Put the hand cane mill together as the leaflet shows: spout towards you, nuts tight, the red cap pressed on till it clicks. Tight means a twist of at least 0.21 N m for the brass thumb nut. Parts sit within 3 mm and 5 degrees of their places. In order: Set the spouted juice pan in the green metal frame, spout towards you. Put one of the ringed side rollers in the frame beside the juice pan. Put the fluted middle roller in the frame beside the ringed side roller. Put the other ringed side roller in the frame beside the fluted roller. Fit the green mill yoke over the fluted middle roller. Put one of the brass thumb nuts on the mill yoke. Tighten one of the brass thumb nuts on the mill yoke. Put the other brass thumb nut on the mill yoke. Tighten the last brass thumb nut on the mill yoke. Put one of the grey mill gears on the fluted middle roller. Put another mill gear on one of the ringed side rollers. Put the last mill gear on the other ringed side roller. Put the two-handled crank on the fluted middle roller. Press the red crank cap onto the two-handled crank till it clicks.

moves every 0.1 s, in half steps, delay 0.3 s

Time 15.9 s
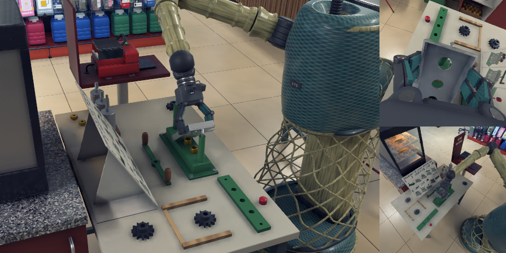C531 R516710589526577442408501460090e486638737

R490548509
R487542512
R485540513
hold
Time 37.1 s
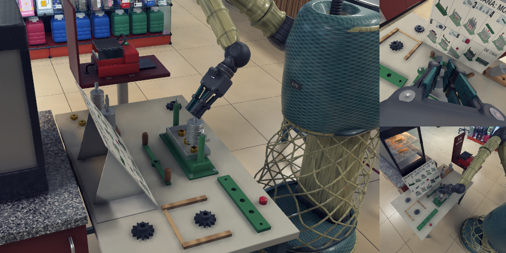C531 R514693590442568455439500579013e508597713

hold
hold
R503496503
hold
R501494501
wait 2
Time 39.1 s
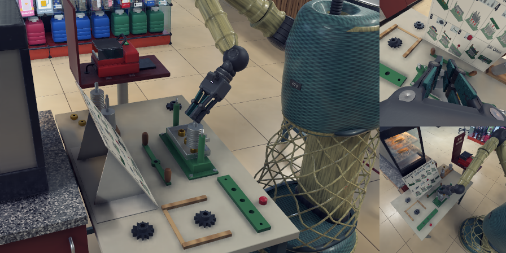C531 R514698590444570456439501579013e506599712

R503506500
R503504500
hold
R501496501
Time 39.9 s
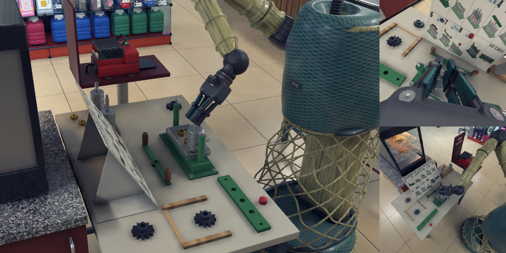C531 R514700590443569456439501579013e506600711

hold
R500500500500500500519
hold
hold
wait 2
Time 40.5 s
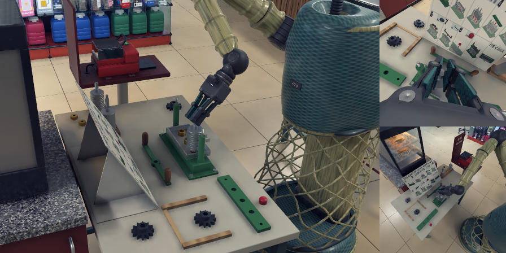C531 R514700590444570456439501579013e505600711

hold
R501496499
R501490499
R500480500
R499472501
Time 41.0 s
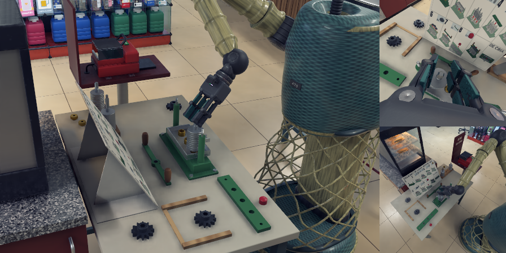C531 R514700590444570456439501579032e505600711

R496464504
R485462508
R465462518501502501500
R446468530501506501503
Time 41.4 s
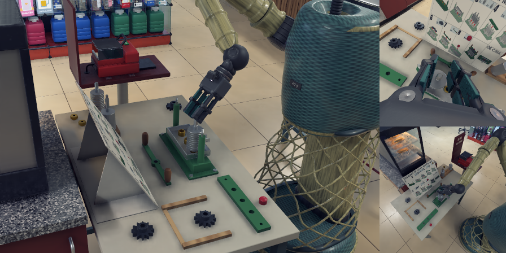C531 R514695590444570456439501579032e507598713

R436478536500506500500
R433490539500506500507
R428498540500508500500
R427502541500510500506
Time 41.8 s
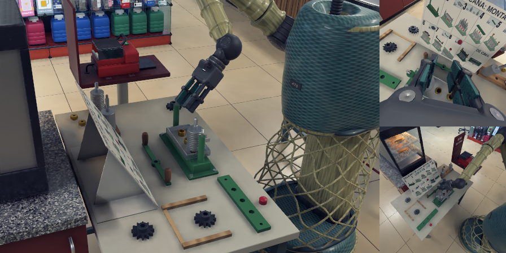C531 R505688595442569457441500580035e507596721

R428502540500508503500
R430502539500508503506
R434502538500508500500
R433506539500508500506
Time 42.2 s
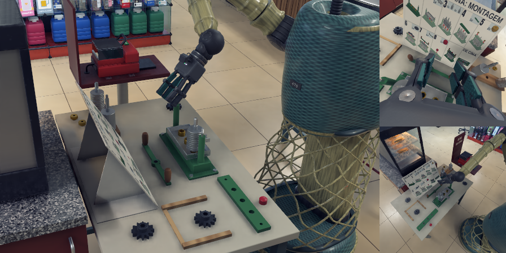C531 R490688604440570460445501584047e505599733

R428506540501508501500
R427508541501508501504
R430510539499508501500
R430510539499508501500
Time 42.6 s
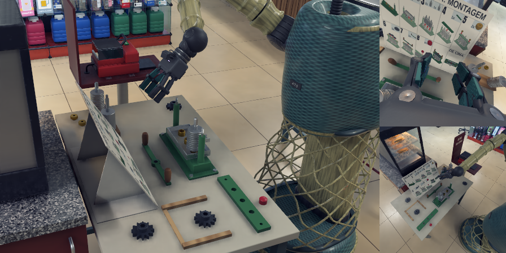C531 R474689612438569464450500587059e503602742

R431512540500508500500
R430514542501508501500
R428514540500508503500
R430514539499508501503
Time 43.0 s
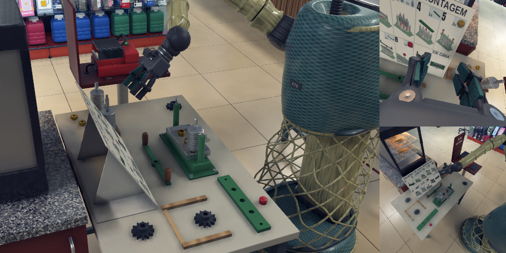C531 R459691621435569467455500589063e501607750

R434514538500506500500
R440514535
R458512525
R475508514
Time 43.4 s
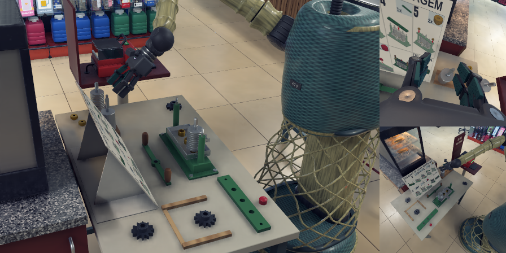C531 R443694630433569471460500592065e500612757

R491502505
hold
hold
hold
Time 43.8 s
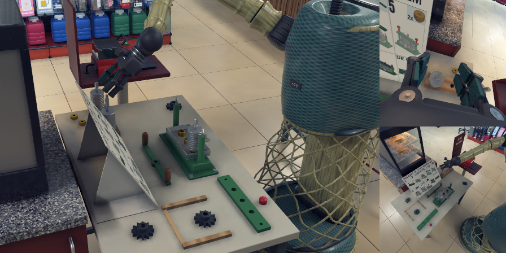C531 R435697635433569471461500592066e499615760

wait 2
R501500499
R500500497
hold
R501500499
hold
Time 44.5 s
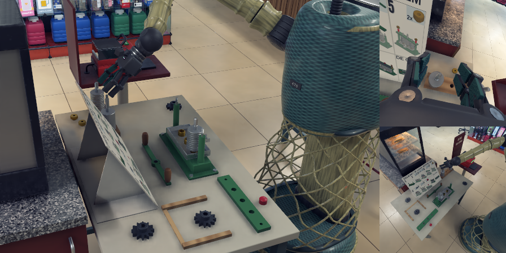C531 R435697635433568471461500592066e499615761

hold
R497518497500500500479
R493540495500500500470
R492556497
R495556497
R499542499
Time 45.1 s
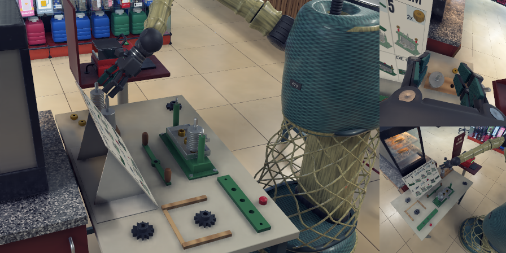C531 R435698634433568471461500592061e498616760

R501524499
R501510499
hold
hold
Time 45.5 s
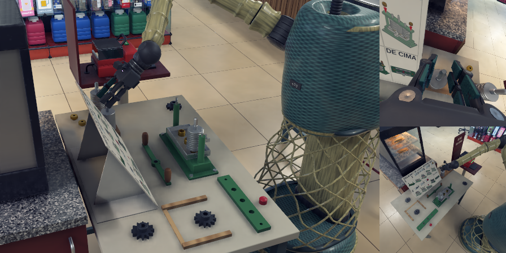C531 R433709634433569472461500592036e495620757

R501498499500500500464
hold
hold
hold
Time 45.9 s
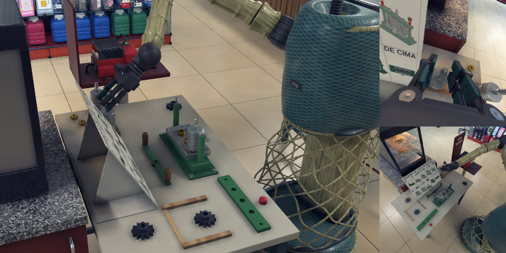C531 R433711634433569471461500592036e495621757

hold
hold
hold
hold
R501490499
